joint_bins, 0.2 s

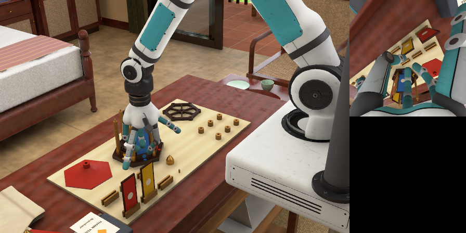R joints -12 30 118 0 33 12, 493 99 199, 0 0 -100, 100 0 0, 22, tips 0 -19 147, 113 -37 129, 11 16 146, -11 15 146, -113 -37 129. Torso joints 759. Base. Camera -240 844 875, 56 -68 -49, -78 -62 -4

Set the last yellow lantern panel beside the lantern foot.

128 133 128 128 122 128 35 128 128 128 128 128 128 128 128 128 128 128 128 128 128 128 128 128 128 128
